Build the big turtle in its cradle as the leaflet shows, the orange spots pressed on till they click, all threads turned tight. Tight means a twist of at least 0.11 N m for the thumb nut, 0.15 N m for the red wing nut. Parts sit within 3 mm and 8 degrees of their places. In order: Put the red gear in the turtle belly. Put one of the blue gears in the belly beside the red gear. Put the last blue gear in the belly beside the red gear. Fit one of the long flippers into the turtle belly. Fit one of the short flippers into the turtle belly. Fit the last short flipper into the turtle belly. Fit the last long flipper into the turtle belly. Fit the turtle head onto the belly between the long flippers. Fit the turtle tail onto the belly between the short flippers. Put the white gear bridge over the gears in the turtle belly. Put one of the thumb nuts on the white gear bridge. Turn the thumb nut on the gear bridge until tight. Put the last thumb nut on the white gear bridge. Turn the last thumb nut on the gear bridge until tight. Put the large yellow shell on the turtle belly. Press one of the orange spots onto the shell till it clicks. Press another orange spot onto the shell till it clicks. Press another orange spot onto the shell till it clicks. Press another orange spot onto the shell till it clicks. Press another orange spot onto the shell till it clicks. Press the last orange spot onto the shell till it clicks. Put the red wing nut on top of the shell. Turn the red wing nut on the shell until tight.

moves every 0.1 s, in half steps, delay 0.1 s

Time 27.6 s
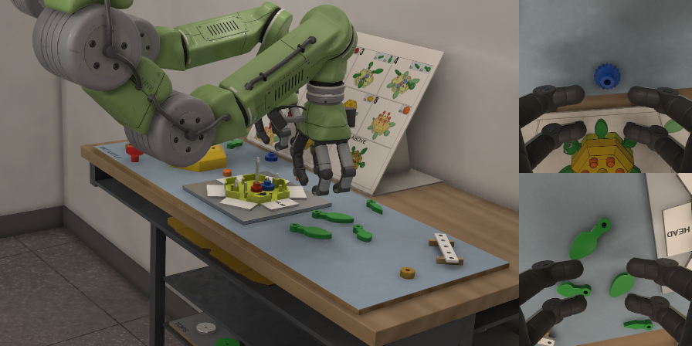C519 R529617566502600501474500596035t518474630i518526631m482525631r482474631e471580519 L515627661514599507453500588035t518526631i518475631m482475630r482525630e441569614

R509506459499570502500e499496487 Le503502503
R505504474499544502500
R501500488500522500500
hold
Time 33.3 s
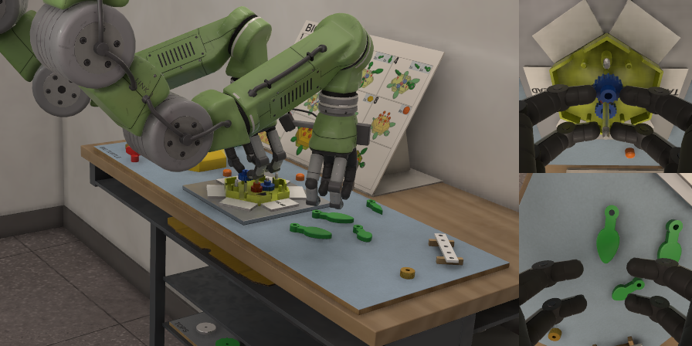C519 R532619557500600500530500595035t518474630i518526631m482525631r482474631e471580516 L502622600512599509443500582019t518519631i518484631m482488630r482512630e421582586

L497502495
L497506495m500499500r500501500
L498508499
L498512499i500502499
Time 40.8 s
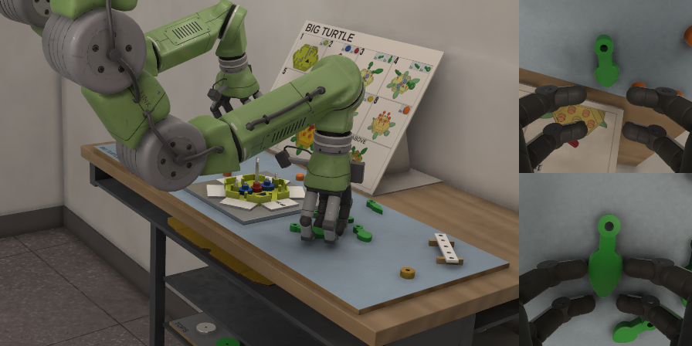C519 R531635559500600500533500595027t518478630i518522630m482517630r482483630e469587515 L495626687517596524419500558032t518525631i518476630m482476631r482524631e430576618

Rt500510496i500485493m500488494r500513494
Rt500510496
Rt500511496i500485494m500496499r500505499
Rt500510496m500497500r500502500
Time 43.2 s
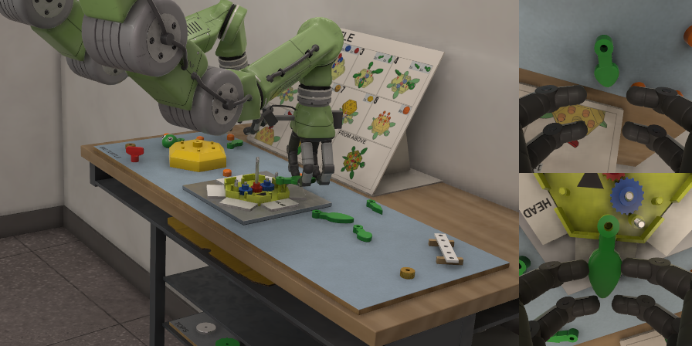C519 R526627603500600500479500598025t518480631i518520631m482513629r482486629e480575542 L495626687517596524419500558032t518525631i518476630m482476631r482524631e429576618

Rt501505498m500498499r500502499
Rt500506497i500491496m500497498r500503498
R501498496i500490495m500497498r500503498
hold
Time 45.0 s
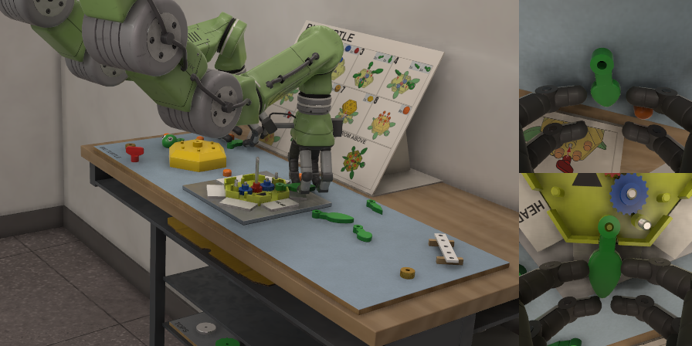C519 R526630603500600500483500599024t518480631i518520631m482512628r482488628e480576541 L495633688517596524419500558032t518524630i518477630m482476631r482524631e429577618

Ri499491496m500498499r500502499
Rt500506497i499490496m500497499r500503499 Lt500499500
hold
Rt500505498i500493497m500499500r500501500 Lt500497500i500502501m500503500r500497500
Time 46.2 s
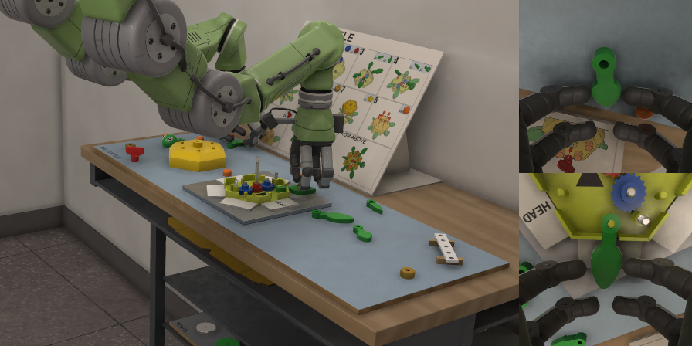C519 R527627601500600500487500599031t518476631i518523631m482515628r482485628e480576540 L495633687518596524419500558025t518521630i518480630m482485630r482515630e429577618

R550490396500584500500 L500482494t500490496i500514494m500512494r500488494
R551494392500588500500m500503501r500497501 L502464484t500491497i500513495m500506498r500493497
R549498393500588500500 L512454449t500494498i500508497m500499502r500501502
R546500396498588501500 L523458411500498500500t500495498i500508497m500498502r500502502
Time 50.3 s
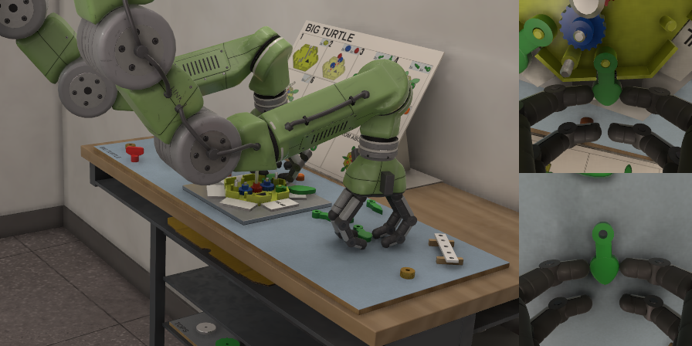C519 R548634554500600500596499527022t518480631i518518631m482519631r482481631e481585518 L513629621515596526413500549022t518520631i518482631m482489628r482511629e429583590

Rt500501498i500495497m500494497r500506497 L495466505500510500500t500503499i500498499m500496500r500504500
Rt500505496i500489494m500490494r500510494 L481458517498540501500t500505500i500494500m500492501r500508501
R498496501t500509495i500486492m500487492r500513492 L466460532495572505500t500509500i500489500m500486501r500515501
R496480501498498499500i500488494m500490495r500509495 L458474540496590507500t500506500i500492500m500488501r500513501
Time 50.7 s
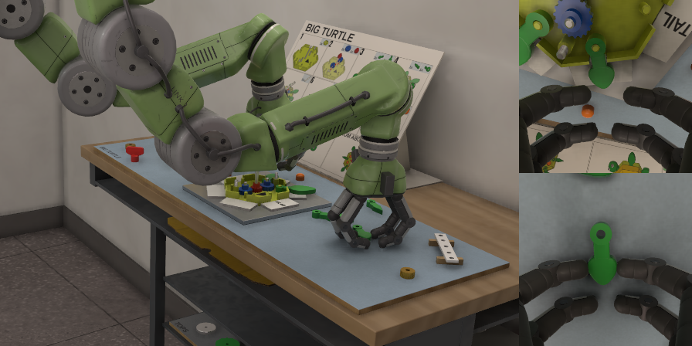C519 R548635554500600500596500527020t518480630i518516630m482513628r482487628e481585518 L512623623518596523420500561027t518523630i518479630m482485629r482515629e428583591

R495460503498492499500t500511496i500485494m500492498r500507498 L455488541496598507500m500491501
R489440511500470500500 L454496539498598508500t500501501r500504501
R479428521500444500500i500484493r500505499 L452498538500598508500
R470438531500422500500t500509496i500485493m500496499r500504499 L450500536502598509500
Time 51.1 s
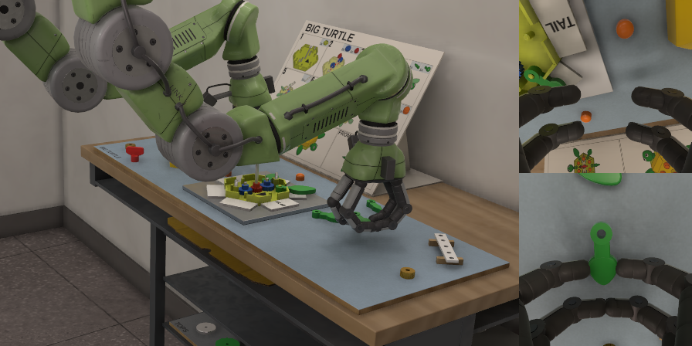C519 R547627555501600500593499537019t518481630i518516631m482506626r482493626e481584519 L503620631523597505479500598041t518529630i518471631m482473630r482527630e422583597

R465456536499410502500t500507497i500488494m500499500r500502500 L449500535502600509500t500499499r500501500
R462470539498404501500t500506497i500490495m500501500r500500501 L446500537504600507500t500499499
R459478543498402501500t500504498i500492496m500503501r500498501 L444500538504598507500
R457484544499402502500t500503499i500494498m500504502r500496502 L442500538507598506500
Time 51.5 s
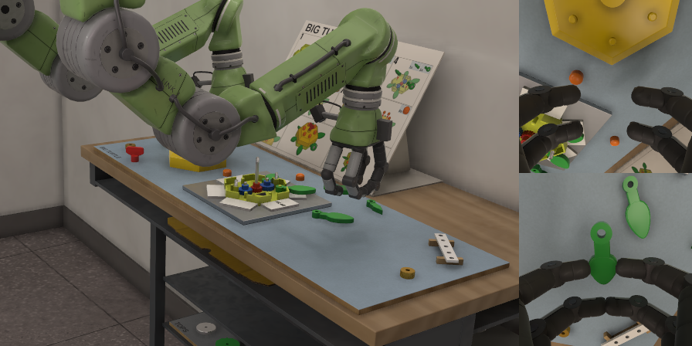C519 R541617563501600500552500586019t518481631i518516631m482506627r482493627e480579522 L492620639515598491551499586041t518529630i518471631m482472630r482528631e421579602

R455488543499400502500t500503499i500495498m500504502r500496502 L439498539507600506500
R451490542500400500500r500496502 L437500540509600505500
R446492543502402501500 L436500542510598503500
R444492543501402502500i500494497r500500499 L436500544510598501500
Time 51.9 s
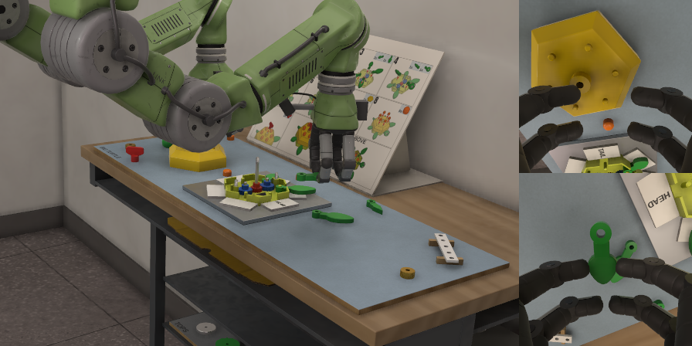C519 R529614574501600500470501595020t518480631i518516631m482511629r482489629e474575525 L477620649503599490598499520041t518528630i518471631m482472630r482529631e418573605

R443492540499402502500t500505497i500493496m500498499r500502498 L436498549508600500500
R442494538500402500500t500506497i500492496m500497498r500503498 L436498551508600500500
R440494537502402501500t500507496i500490495m500496497r500504498 L435502553509598498500
R438492535502402501500t500508497i500489495m500496498r500504499 L437510553507598496500
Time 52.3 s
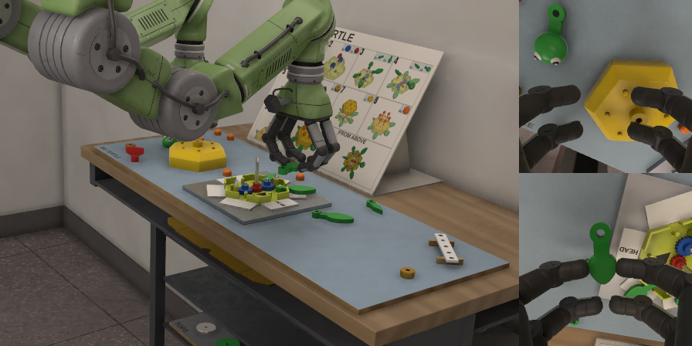C519 R519613582500600500418501558020t518480631i518516631m482510628r482490628e471573526 L464620659498600495590499456041t518528630i518471631m482472630r482529631e414570606

R438492530500402500500r500503499 L444518551505590495500
R436494528500400500500t500507497 L463526537505564495500
R439494524500402500500i500490495 L481528517503532497500
R440494523499402502500t500505498i500491496m500501501r500499501 L493516504502512499500
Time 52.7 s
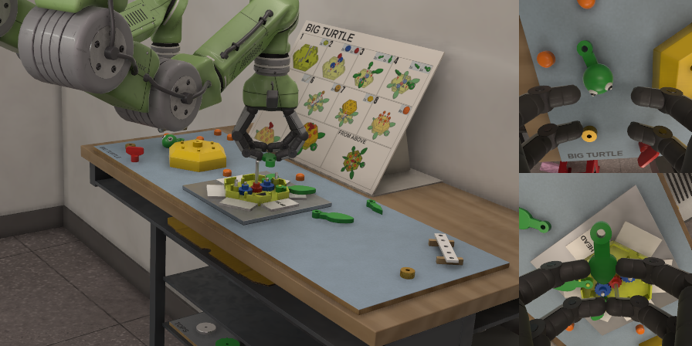C519 R505611590501600500401501486019t518481631i518516631m482507627r482493627e466570527 L453624670500600499546499411041t518528630i518471631m482472630r482529631e410569607

R441496519499402502500i500492496m500502501r500498501 L498504499
R441498517502402501500t501504498i500493497m500503501r500497501
R444500515502402501500i500494497m500503501r500497501
R446504514500402500500t500503498
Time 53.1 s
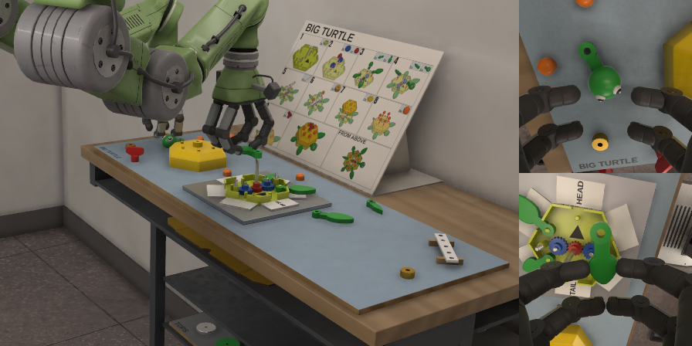C519 R492611595501600500437500422020t518480631i518516631m482508627r482491628e461567526 L452627671501600500541500409041t518528630i518471631m482472630r482529631e409570607

R451516511499406502500t500504498
R462546508499426502500t500505498i500493497m500499500r500501500e488494492 Le502502501
R476572504502452501500t500506497i500491496m500497499r500503499e492512492
R489568501502476501500t500507497 Le501494502
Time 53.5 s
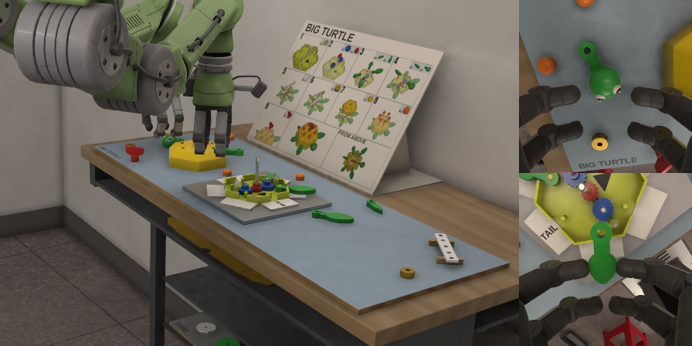C519 R481618598500600499503499400020t519480631i518516631m482510628r482490628e458566525 L452627671501600500541500409041t518528630i518471631m482472630r482529631e410571607

R497550497
R501522498t500506497
Rt500505498
Ri500492496m500501500r500499500
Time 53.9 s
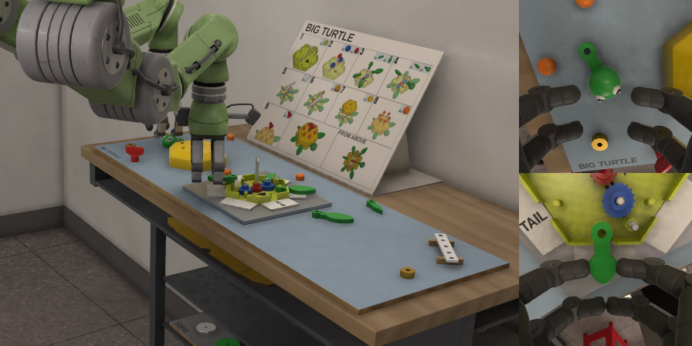C519 R480627598500600499510499401019t519481631i518516631m482508627r482492628e458569525 L452627671501600500541500409041t518528630i518471631m482472630r482529631e409570607

Rt500504498m500502501
R501500498i500493497r500498501
Ri500494497m500502501r500498501
L501498496
hold
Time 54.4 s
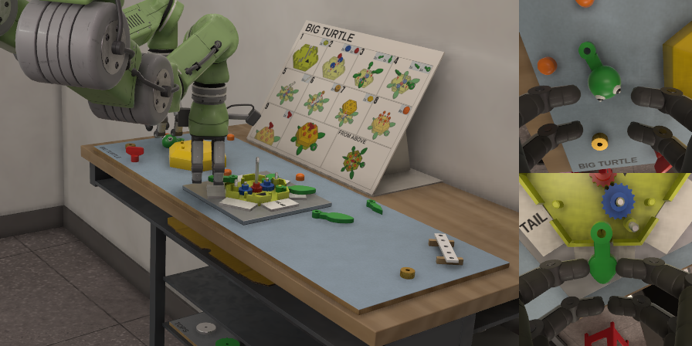C519 R481627598500600500510500400020t519480631i518516631m482509628r482490628e458569525 L452627671501600500541500409041t518528630i518471631m482472630r482529631e410570607

Ri500493497
Rt500505497i500492496m500499499r500501499
Rt500506497i500491496m500498499r500502499
hold
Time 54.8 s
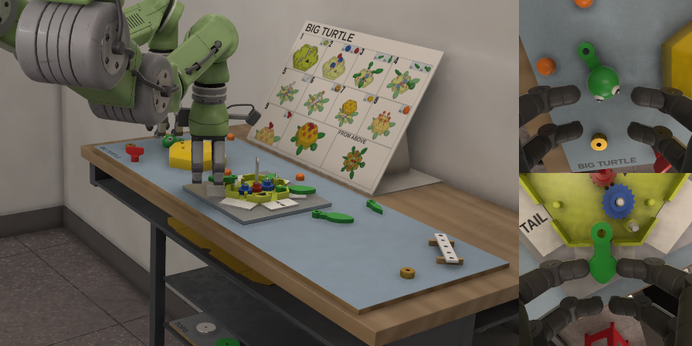C519 R481627598500600500510500400020t519480631i518516631m482510628r482490628e458569525 L452627671501600500541500409041t518528630i518471631m482472630r482529631e410570607

R499500498i500490495m500497499r500502499
R497502497500504500500m500498499
R494506498500506500500i500491496m500499500
R496508499
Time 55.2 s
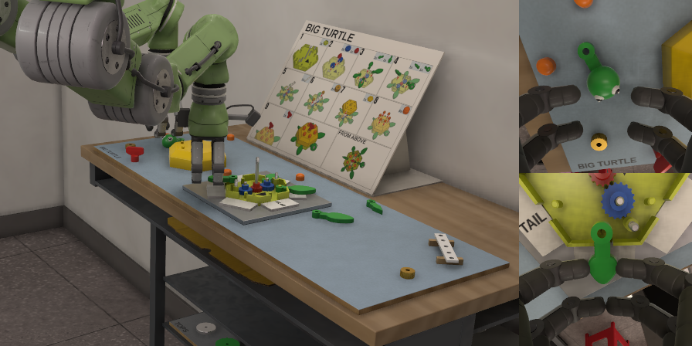C519 R480627598500600500509500400019t519480631i518516631m482507627r482492627e458569525 L452627671501600500541500409041t518528630i518471631m482472630r482529631e410570607

R499510498m500501501r500500501
R501512496t500505498i500492497r500499501
R501512496m500502501
R501510498t500504498i500493497r500499500
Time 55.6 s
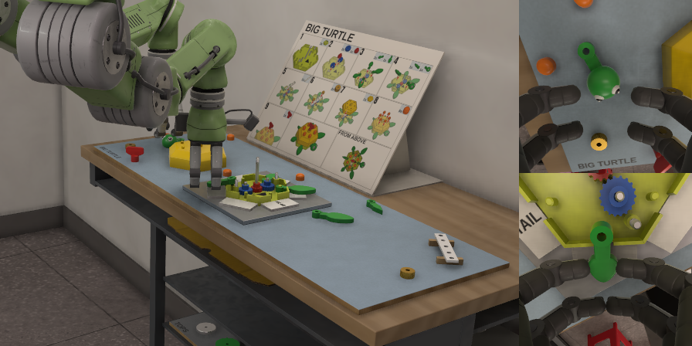C519 R480630598500600500507500400019t519481630i518516631m482508628r482492628e458570525 L452627671501600500541500409041t518528630i518471631m482472630r482529631e410570607

R498506499r500498500
R499502498m500501500
hold
Rr500501500
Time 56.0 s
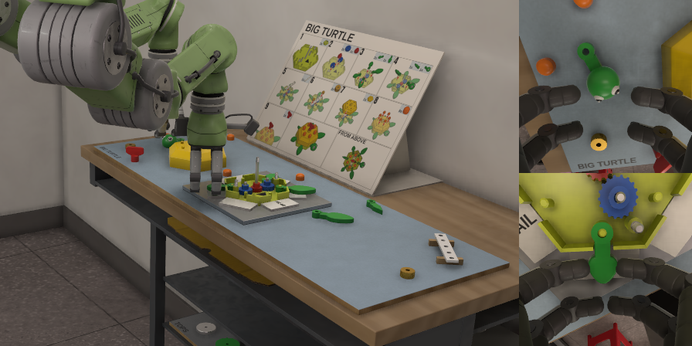C519 R480631598500600500507500400020t519480630i518516631m482509628r482490628e458570525 L452627671501600500541500409041t518528630i518471631m482472630r482529631e410570607

Rt500506498i500491496m500499499r500502499
Rm500498499
Rr500502499
hold
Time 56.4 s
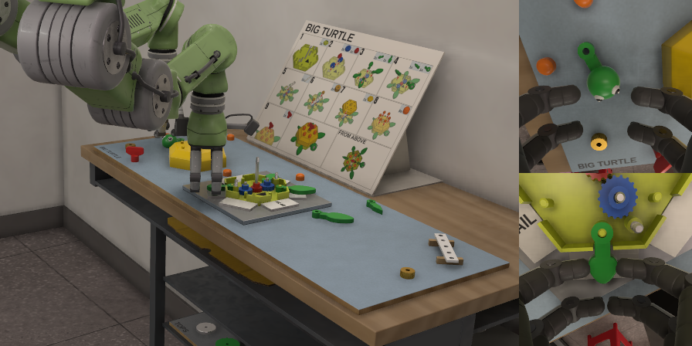C519 R480631598500600500507500400019t519481631i518516631m482508627r482491627e458570525 L452627671501600500541500409041t518528630i518471631m482472630r482529631e410570607

R501500496t500505498m500500501r500499501
Ri501492497m500501501
Ri501492497
Rt499504498i501493497
Rt500503499i501494498
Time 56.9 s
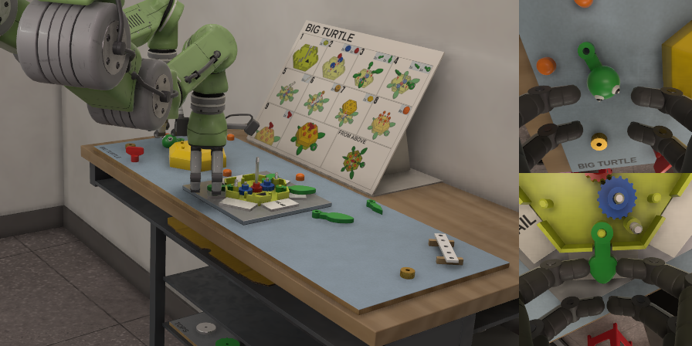C519 R480631598500600500507500400020t519481631i518516631m482508628r482491628e458570524 L452627671501600500541500409041t518528630i518471631m482472630r482529631e410570607

R499498498t500501499i500498499
Rt501500500i500501500
R499496498t500499500i500501500m500501500r500499500
R501492498t500498500i500502500m500502500r500498500
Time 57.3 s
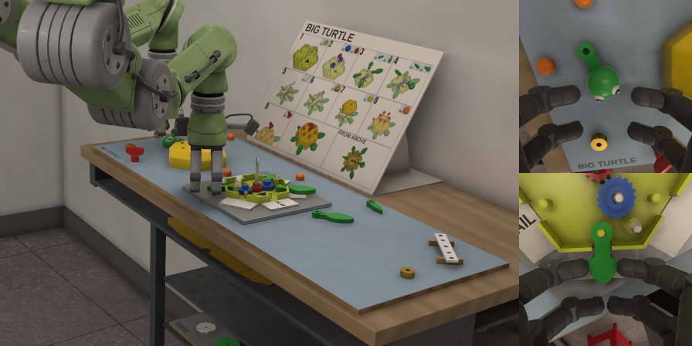C519 R480631598500600500507500400022t519479631i518518632m482509628r482491628e458570524 L452627671501600500541500409041t518528630i518471631m482472630r482529631e410570607

R501478498500502500500t500497500i500502500m500503500r500497500
R503462497500506500500t500495499i500506499m500508500r500492500
R511438497500526500500t500494500i500507499m500514501r500487501
R526420497500550500500t500497499m500513502r500488502
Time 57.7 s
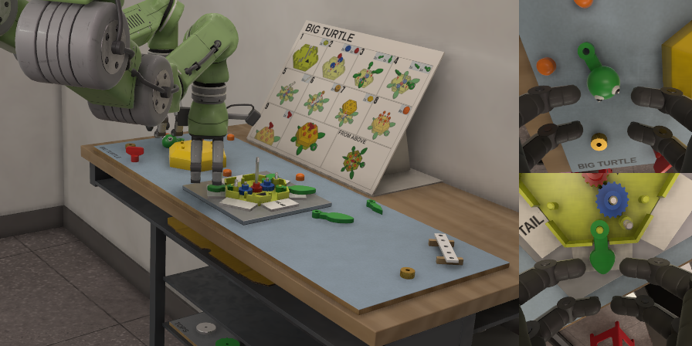C519 R481625598500600500503500400030t519475631i518521631m482514628r482486628e458569524 L452627671501600500541500409041t518528630i518471631m482472630r482529631e410570607

R539430494500572500500r500491502
R550452493500586500500t500501500
R556470493500594500500m500502501
R558482491500596500500
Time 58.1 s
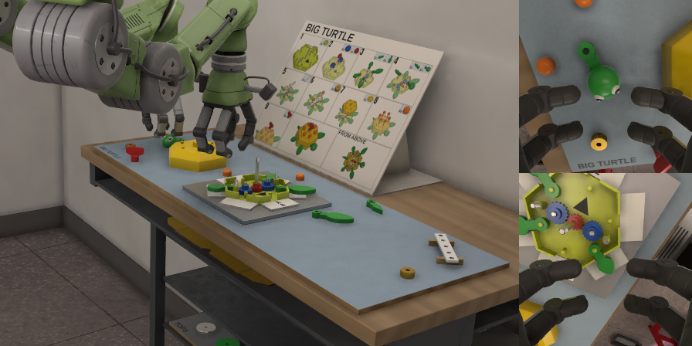C519 R490612597500600500448500414036t519473630i518525631m482524630r482475630e460565527 L452627671501600500541500409041t518528630i518471631m482472630r482529631e410570607

R561490488500596500500
R562496486498596499500
R563500482498596499500
R564504480501596498500
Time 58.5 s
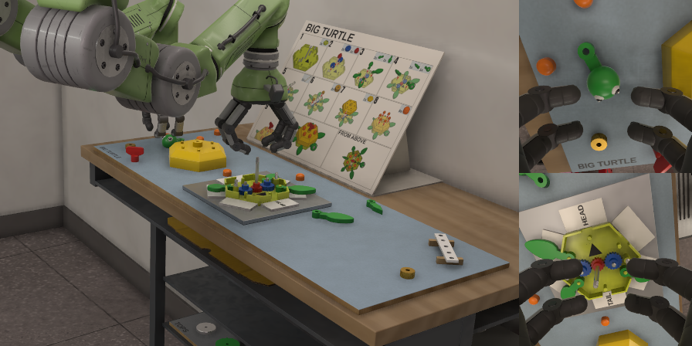C519 R504610595500600500404500471036t519474631i518526631m482525631r482475630e466566529 L452627671501600500541500409041t518528630i518471631m482472630r482529631e409570607

R564506479501596498500
R563506474501598498500
R564508472501598498500
R562508472500596500500
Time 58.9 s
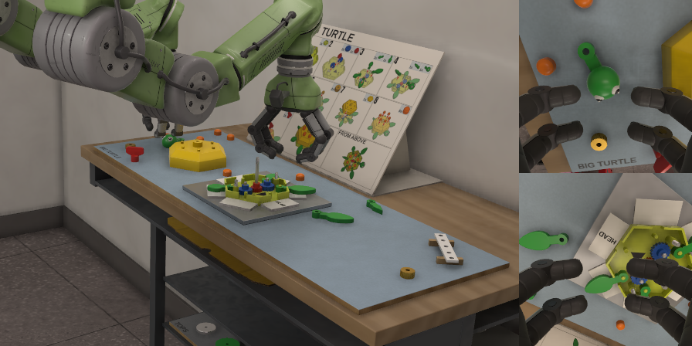C519 R518612590500600500410500544036t519474631i518526631m482525631r482475630e472569531 L452627671501600500541500409041t518528630i518471631m482472630r482529631e409570607

R561508467500596500500
R557510466501596498500
R553516465501596498500
R551522465501594498500
